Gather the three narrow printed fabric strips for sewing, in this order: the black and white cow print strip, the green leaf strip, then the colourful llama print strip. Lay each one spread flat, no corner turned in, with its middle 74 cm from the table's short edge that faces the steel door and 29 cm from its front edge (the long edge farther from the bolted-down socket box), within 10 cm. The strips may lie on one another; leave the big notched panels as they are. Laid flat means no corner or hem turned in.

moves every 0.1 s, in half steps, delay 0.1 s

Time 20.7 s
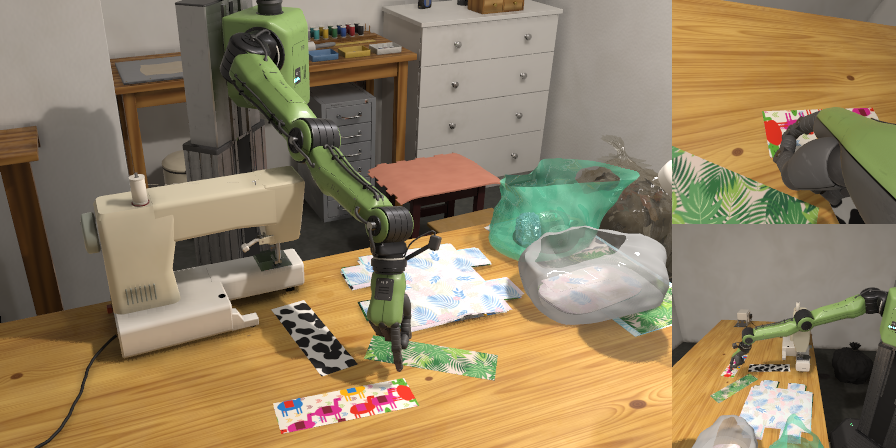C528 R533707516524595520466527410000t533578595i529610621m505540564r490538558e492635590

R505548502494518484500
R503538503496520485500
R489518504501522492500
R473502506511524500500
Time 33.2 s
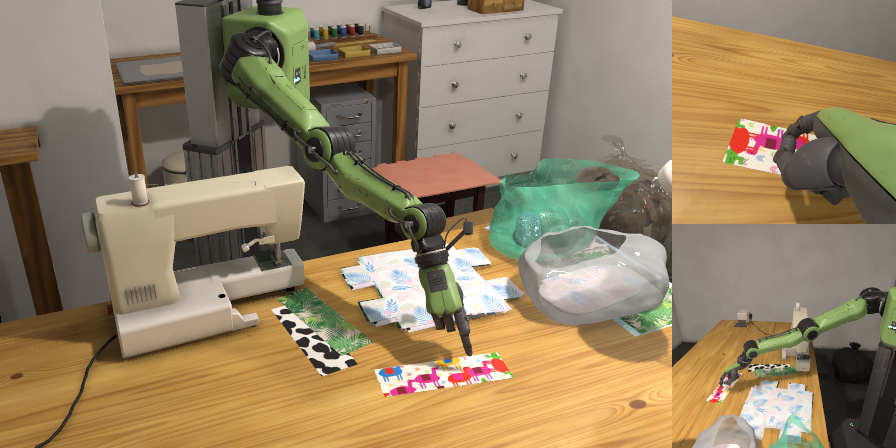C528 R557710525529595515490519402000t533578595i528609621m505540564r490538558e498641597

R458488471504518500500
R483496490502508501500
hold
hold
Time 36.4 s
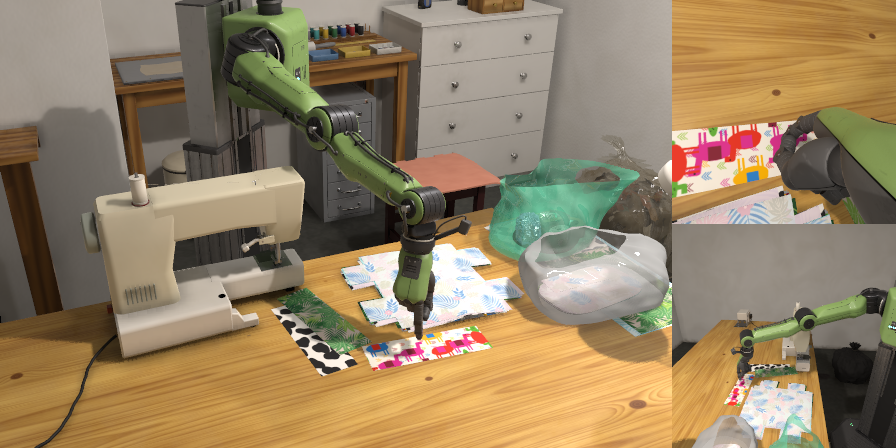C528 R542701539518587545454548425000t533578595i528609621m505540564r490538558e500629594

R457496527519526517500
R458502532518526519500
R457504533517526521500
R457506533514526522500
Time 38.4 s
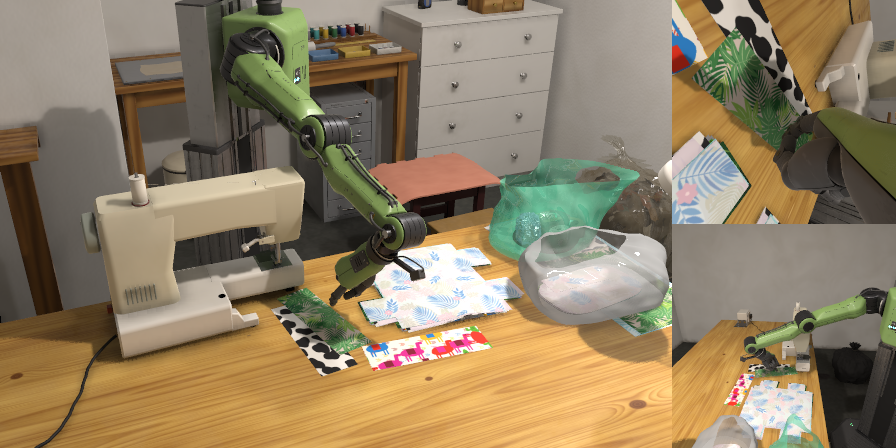C528 R513708563504573568408529474000t533578595i528609621m505540564r490538558e497635593

R494522508511478490500
R489522506514474489500
R479514497513478490500
R470502484510486493500
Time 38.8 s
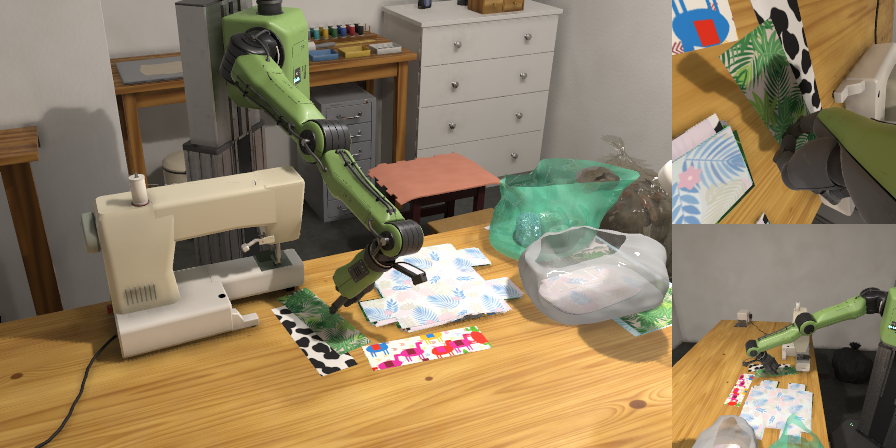C528 R510711563498567574415537463000t533578595i527606622m505540564r490538558e496638594

R466502474503494493500i502502500
R474500465495498491500i503503499
R488500462490498489500i504505499
R500496465490496487500i505506498
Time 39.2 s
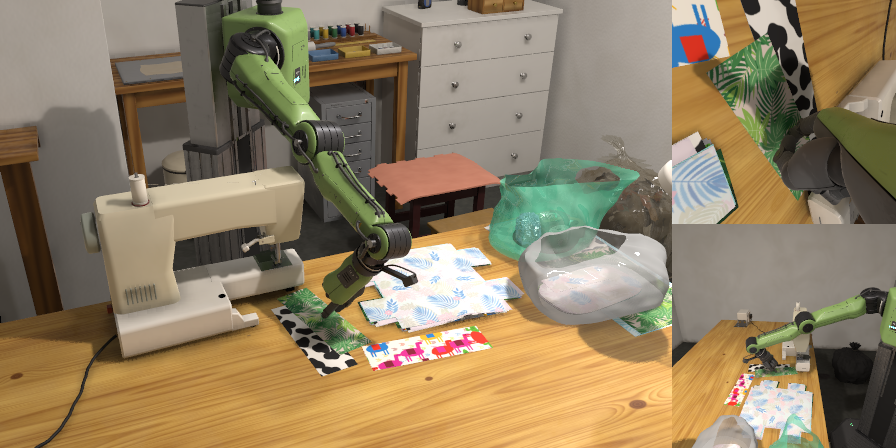C528 R506711558499569572418541460000t533578595i526605623m505540564r490538558e493636591

R504482476498496490500i505507498
R506468485503498493500i505506497
R538466488499492488500i501503499
R572472490489484480500i499499500
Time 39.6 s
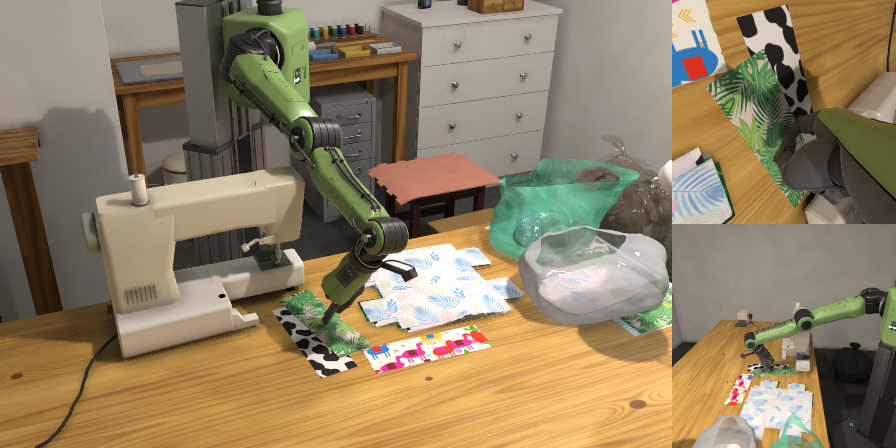C528 R509706554502570572422546457000t533578595i531612620m505540564r490538558e493633590

R594484496485478476500i498498501
R594490496482478477500
R591496497482476477500
R589498498482478477500
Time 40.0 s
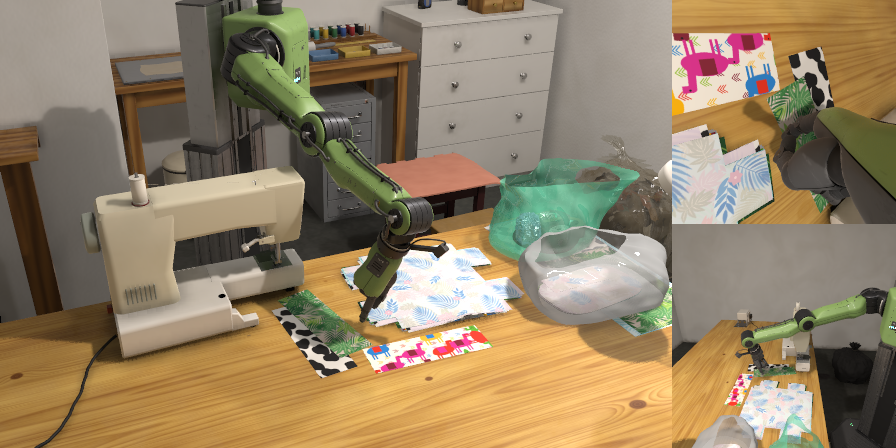C528 R528704552503577564438551440000t533578595i529610621m505540564r490538558e499633594

R588498499482478477500
R587498501482478477500
R586500503482478477500
R583502504483478475500
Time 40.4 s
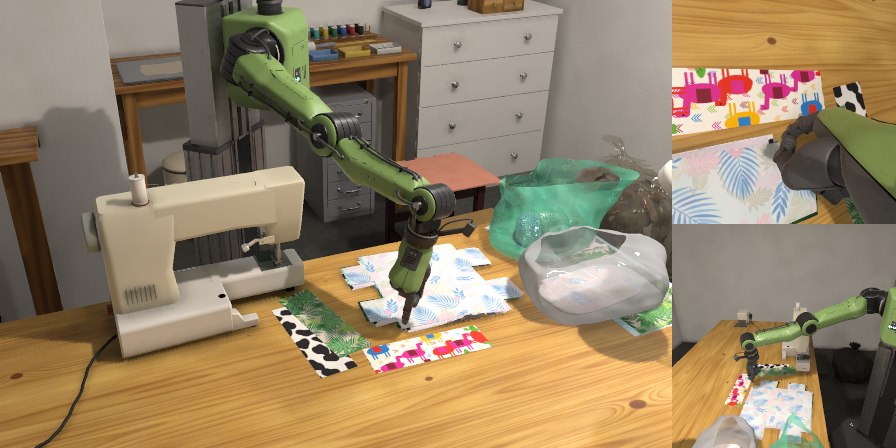C528 R548704552507585553460551424000t533578595i529610621m505540564r490538558e504635598

R583504506482478477500
R582504508482478477500
R581502510482480477500
R576498507482482477500
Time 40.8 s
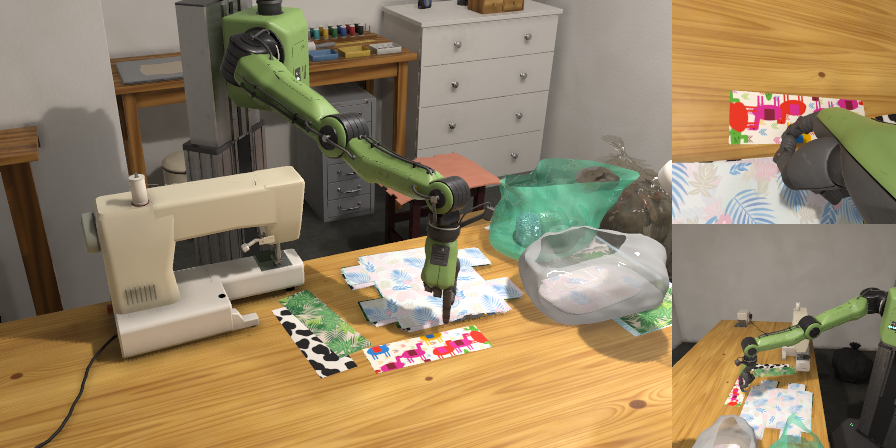C528 R565705553514589544480546413000t533578595i529610621m505540564r490538558e508637603

R550498505488488484500
R519500502
hold
hold
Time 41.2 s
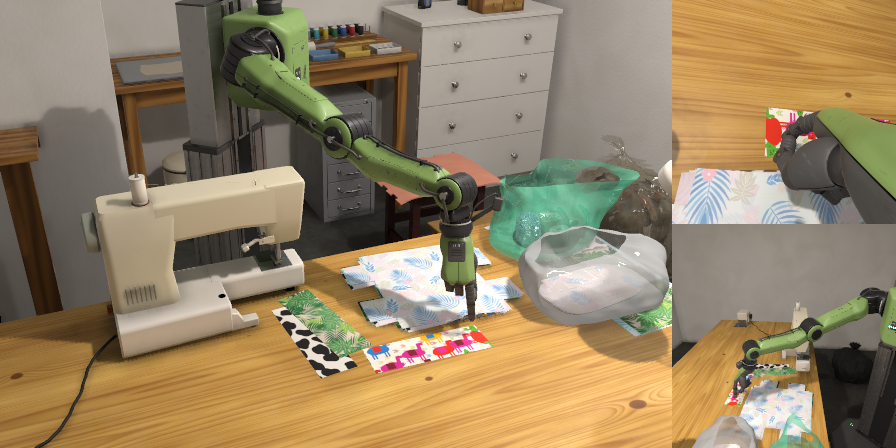C528 R569705554517590541486543411000t533578595i529610621m505540564r490538558e509638605

R471500500509504510500
R440500502515510520500
R423498501521514527500
R420498504521514527500
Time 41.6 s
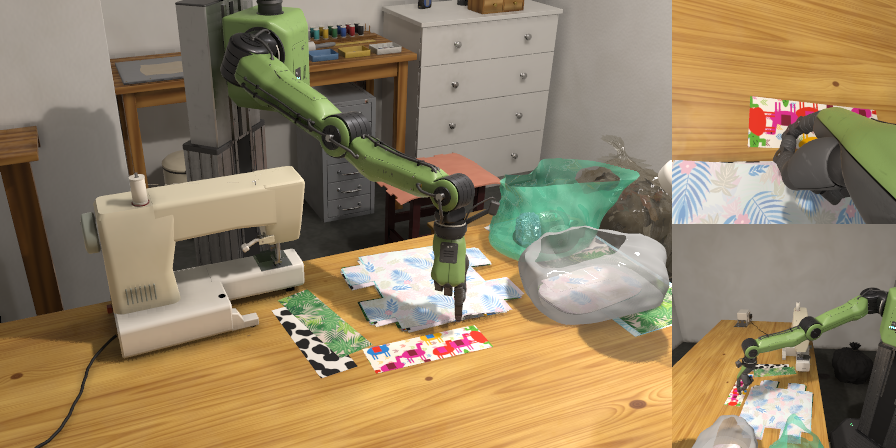C528 R557704554508587549474550417000t533578595i529610621m505540564r490538558e507636602

R421496506522512525500
R420498508522512525500
R419496510522514525500
R416498511522514525500
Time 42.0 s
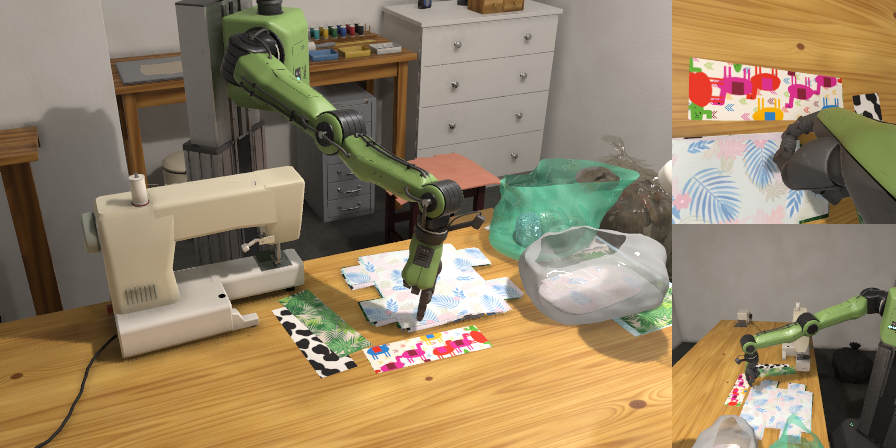C528 R541704556498578562457555429000t533578595i529610621m505540564r490538558e504633598

R416500513522514525500
R416500513522514525500
R415502515522514525500
R414504517522514525500
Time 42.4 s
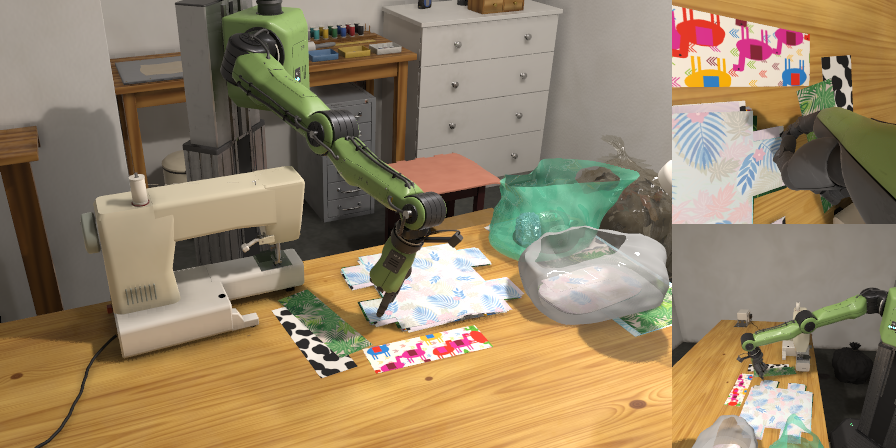C528 R525704559493568573442557441000t533578595i529610621m505540564r490538558e500632594

R414504517523514523500
R420502517521512522500
R449500512513508515500
R480500506
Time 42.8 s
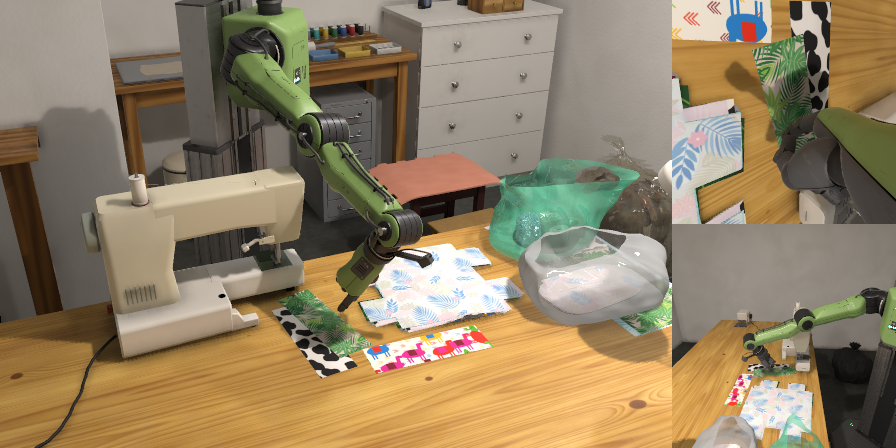C528 R510704562491556582429555455000t533578595i529610621m505540564r490538558e495633591

hold
hold
R499512502498498499500
R498524504496498500500
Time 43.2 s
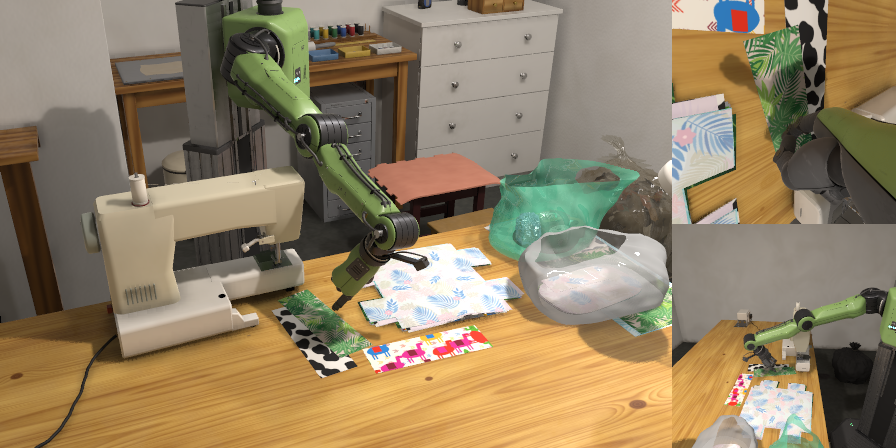C528 R510705562491557582430554454000t533578595i529610621m505540564r490538558e495633592

R500532504493498501500
R503530503493500501500
R497520501492504503500
R490514498494510504500
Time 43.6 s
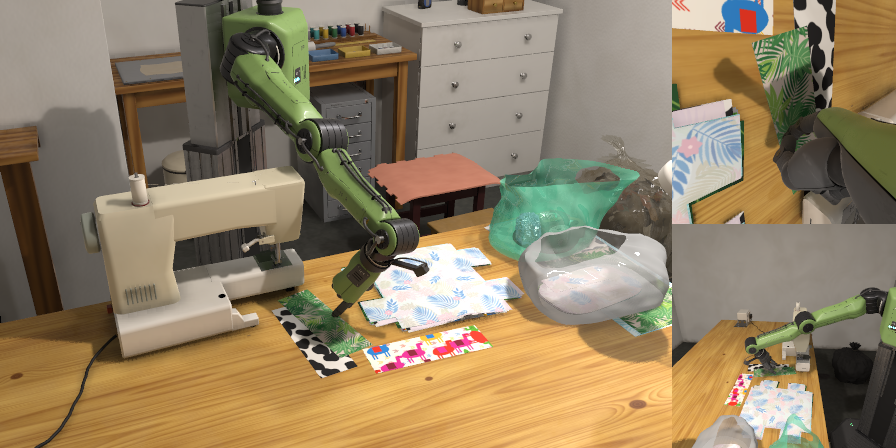C528 R510709562490561578428550452000t533578595i526607622m505540564r490538558e495637593

R483512495493514506500
R479512488492518508500
R479512482489520506500i504506498
R484510477485520504500i504510497
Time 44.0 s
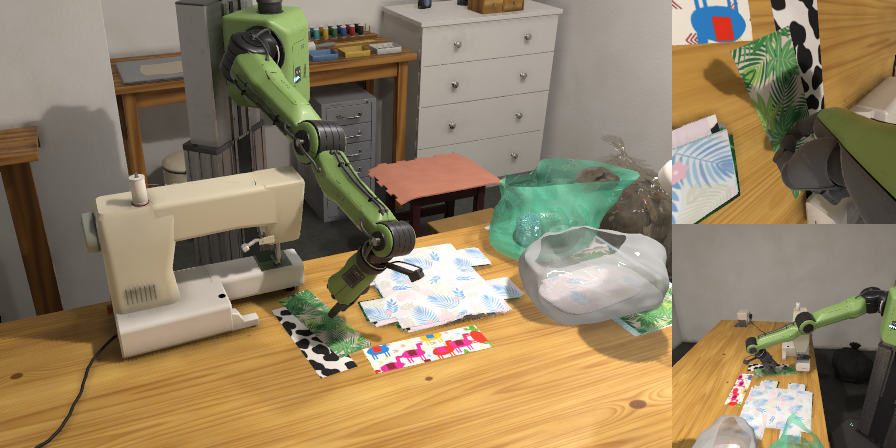C528 R508711560495566575421544457000t533578595i526600624m505540564r490538558e494638592

R491508472482520501500i505512496
R497508472483518499500i506514495
R502508475484514497500i507514494
R504510480487512499500i507511496
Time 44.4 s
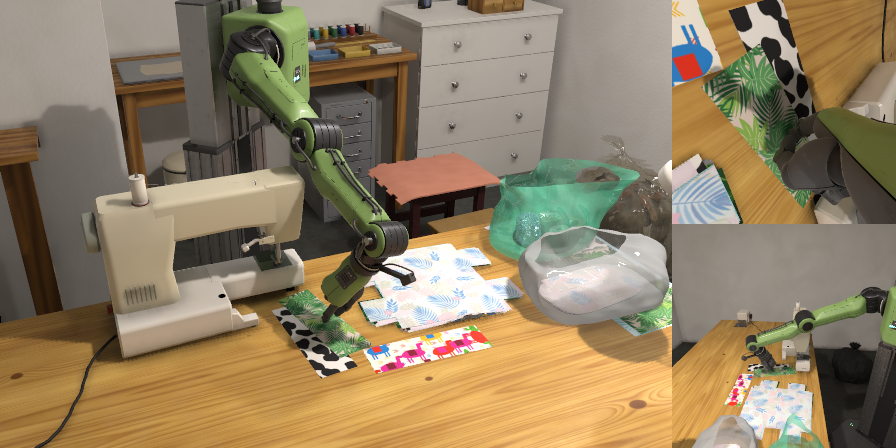C528 R507711555503575567416538462000t533578595i526606623m505540564r490538558e493635591

R504510486492508499500i508511495
Ri508510496
Ri509511495
hold
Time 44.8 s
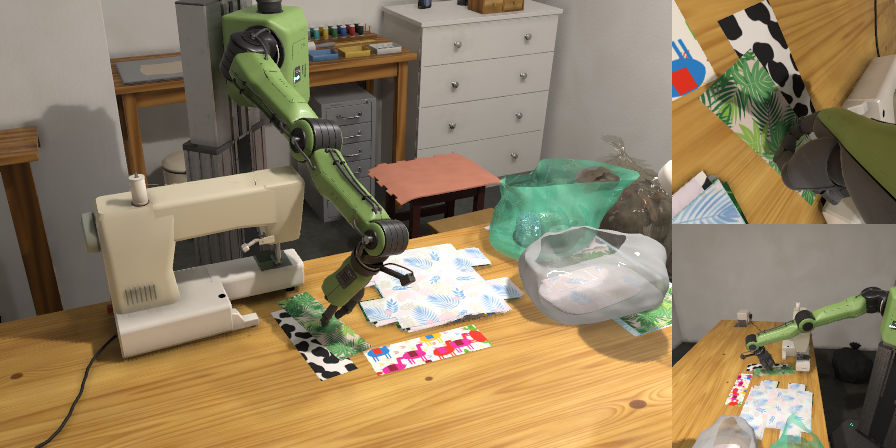C528 R508712553505577563414536464000t533578595i526609621m505540564r490538558e492636591

R500506496i510510496
R502494496500508500500
R507480494497518503500i510508496
R522476490490524502500i506502497
R535478489482524501500i497495502
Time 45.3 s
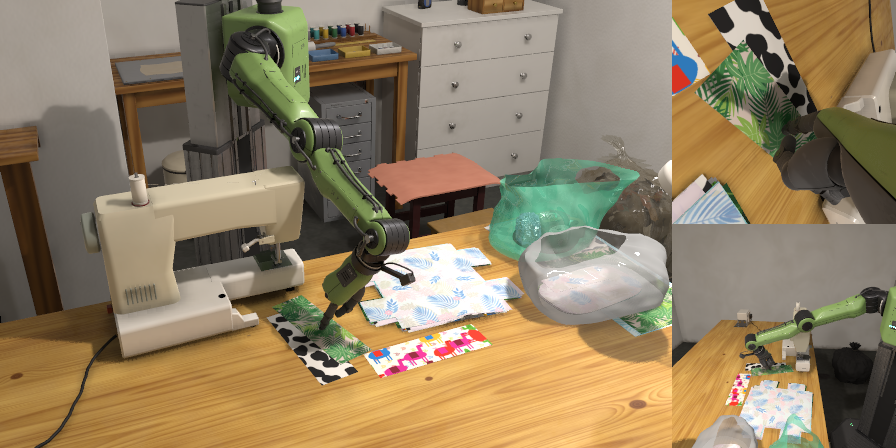C528 R510709551510580559410533472000t533578595i536618618m505540564r490538558e493633590

R543490491478522501500i493492503
R543502491476522500500i493493504
R540518489474522499500
R533526490477522498500
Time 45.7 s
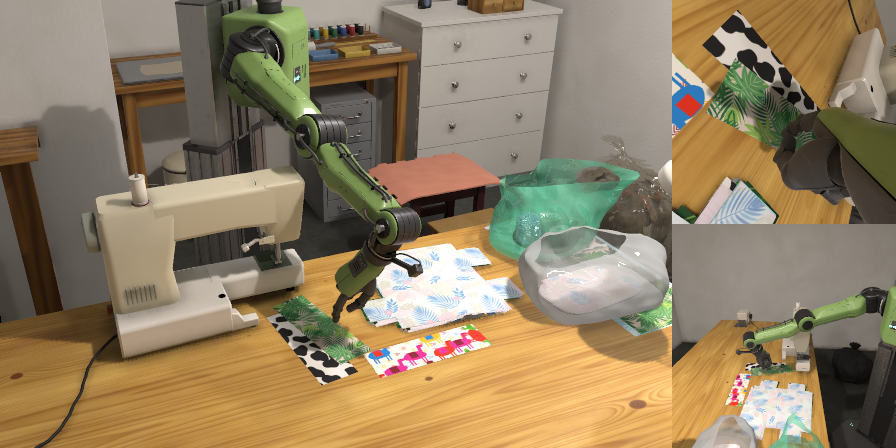C528 R519709549518589543406529481000t533578595i529611621m505540564r490538558e496634592

R521530496483514499500
R507526499489506500500
R495516496496502500500
R489508495500502500500
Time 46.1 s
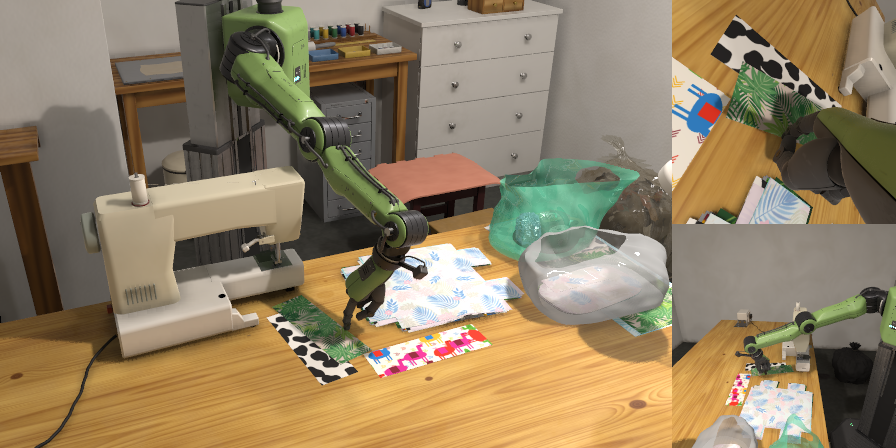C528 R521714548521592533405527485000t533578595i528610622m505540564r490538558e497637594

R481508489502504501500
R477508488
R480508491502502501500
Ri503504498
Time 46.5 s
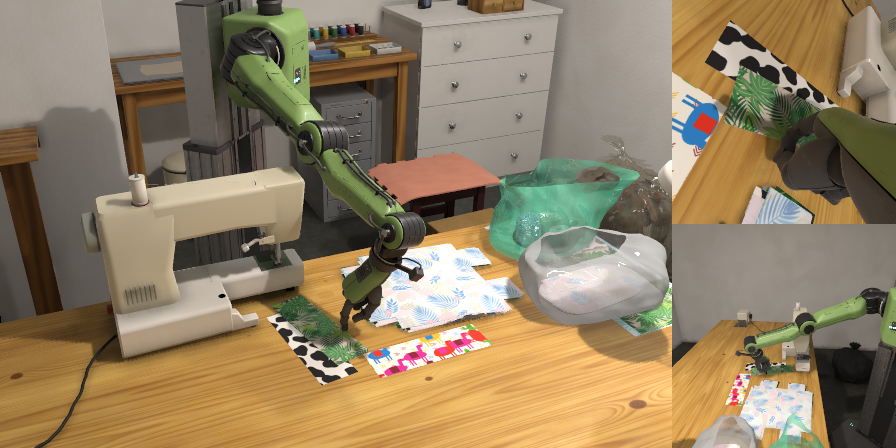C528 R518714546520592532404526487000t533578595i527606623m505540564r490538558e495638593

hold
Ri504505498
R498504499501500498500i504507497
R506494501498508499500
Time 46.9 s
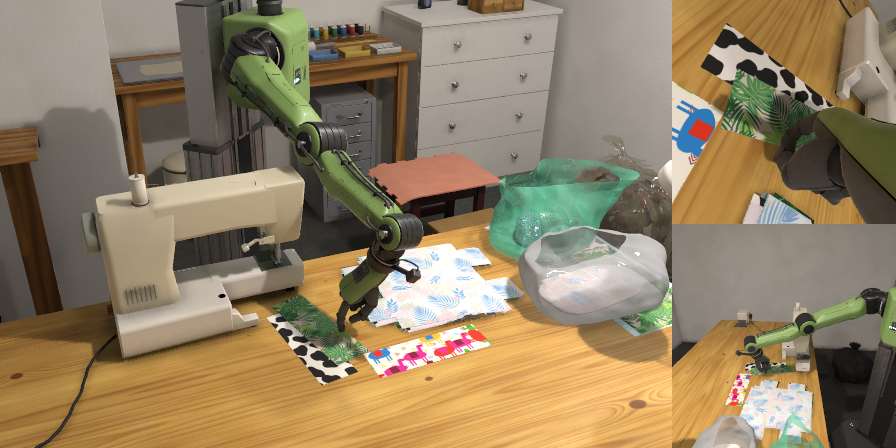C528 R518714546520593532404525487000t533578595i529608622m505540564r490538558e495638593

R513482501496518500500i503507497
R506474501494526504500i500502499
R490476502494530508500i498499501
R476484500495532511500i498497502
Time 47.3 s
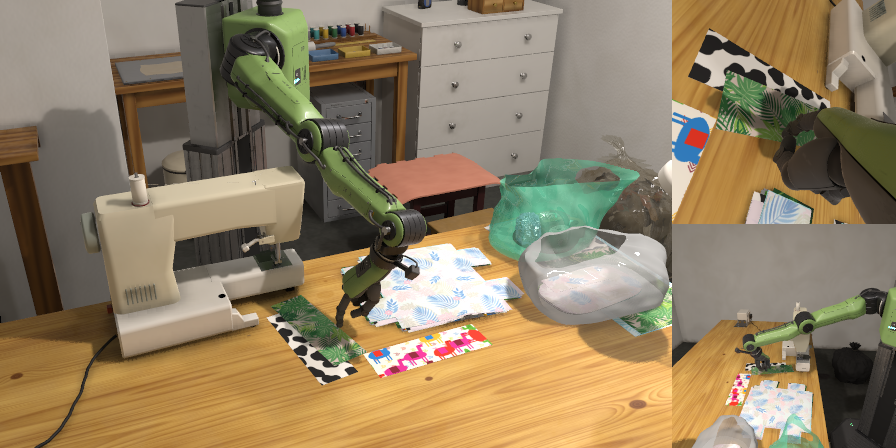C528 R519710545522594525402522502000t533578595i530612620m505540564r490538558e496635592

R467492501496532514500
R462502501497532516500
R461504500495532517500
R460512502493530516500
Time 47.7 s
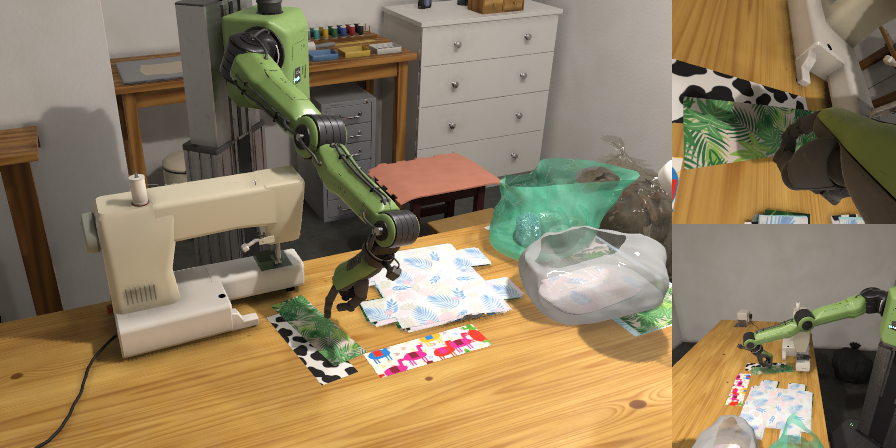C528 R510710545515597517404511527000t533578595i529610622m505540564r490538558e494634591

R459518504490528517500
R463528505486528516500
R470532504483526514500
R484532502485518509500
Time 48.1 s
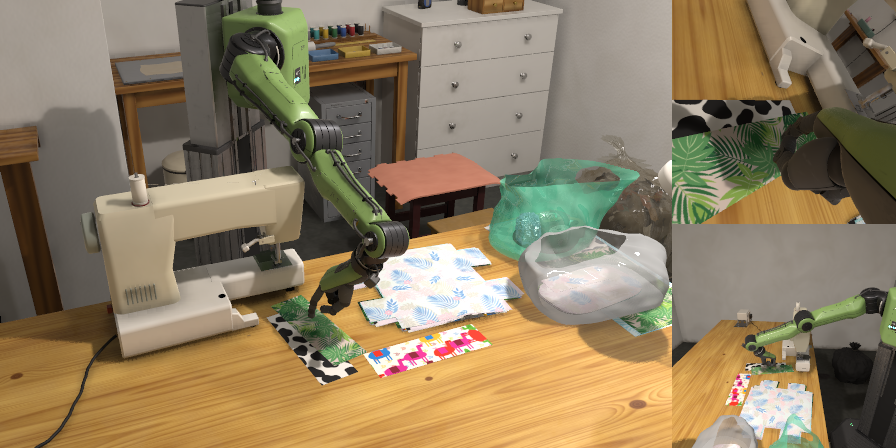C528 R503716545507600505410504544000t533578595i529610622m505540564r490538558e493635591

R497528503491508505500
R510514507
R520506515
R525506527504496500500
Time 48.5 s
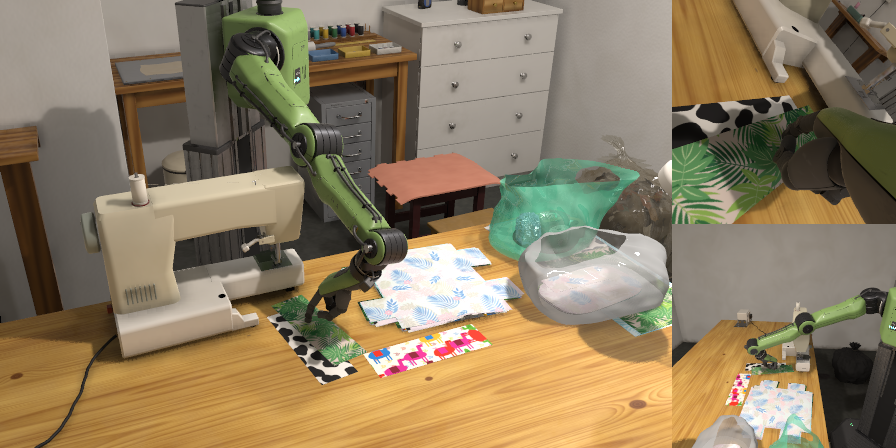C528 R504718547505600502411504546000t533578595i530612621m505540564r490538558e493639592

R531506533508492501500i498497501
R531506540511492500500i498496501
R527506543511492500500
R520506539511494500500i498495502
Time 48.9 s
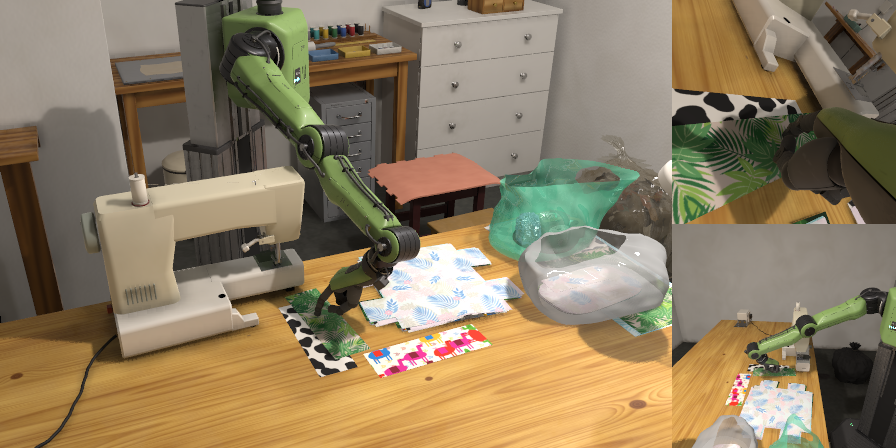C528 R510719554503600509409499541000t533578595i529611620m505540564r490538558e497640595

R514504532510494502500
R509490519511496500500
R507472505511498500500
R517446492509500495500
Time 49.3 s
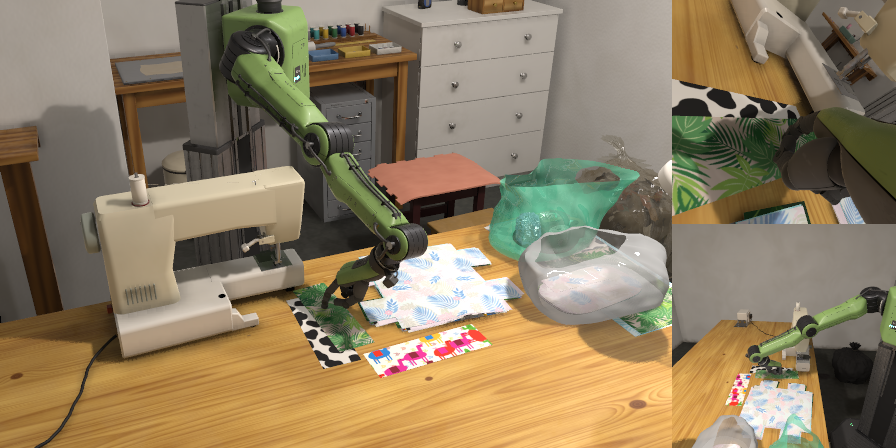C528 R512717559501599516408495539000t533578595i528608622m505540564r490538558e499638596

R525436487508498492500i501501500
R521452492i501502499
R510482498
R503496499501500498500
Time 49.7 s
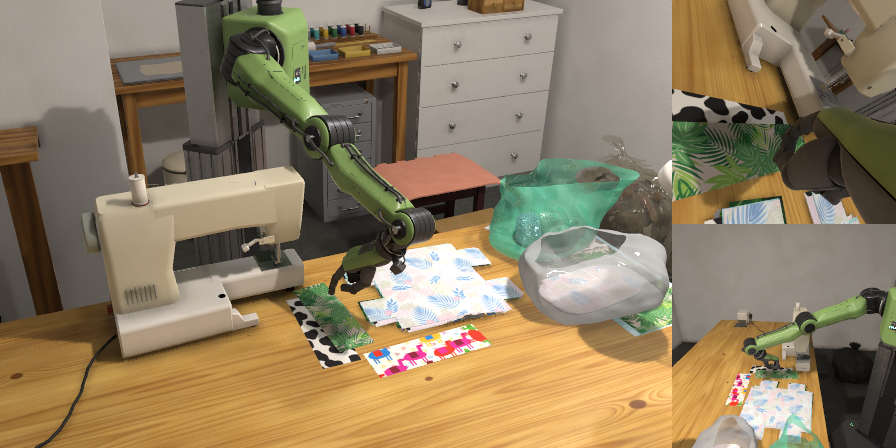C528 R515708557504598519407497538000t533578595i529609621m505540564r490538558e499635595

R500500500
hold
R499498497
R495486481498498495500
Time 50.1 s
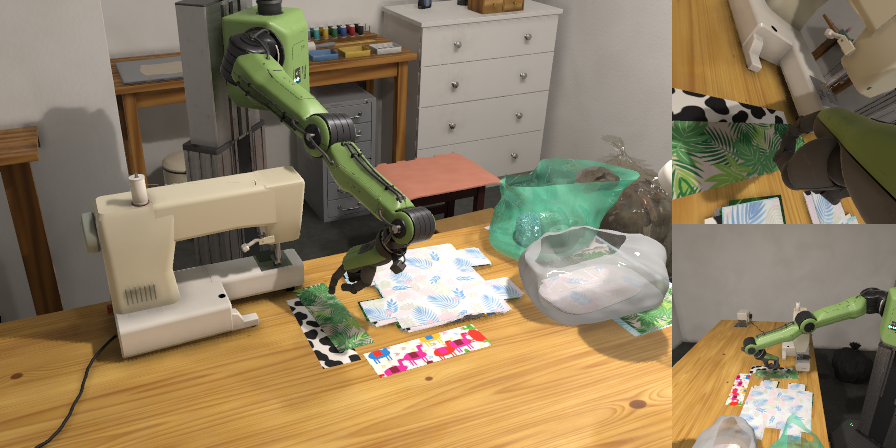C528 R516707557505598519407498538000t533578595i529610621m505540564r490538558e499634595

R491468457497494488500
R482446427494490480500
R471430408492486474500
R457424400490482474500
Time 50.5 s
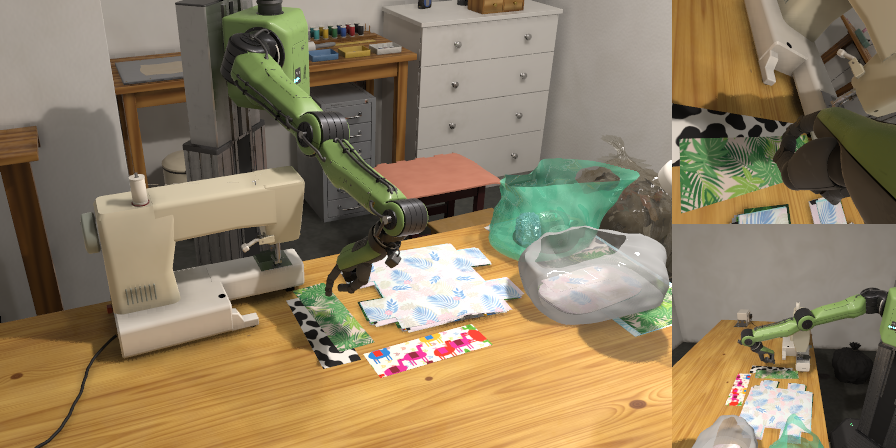C528 R511696541518597516406513530000t533578595i529610621m505540564r490538558e494630590

R446424404488480477500
R437426409487480481500
R432426411483478484500
R428426416481478487500
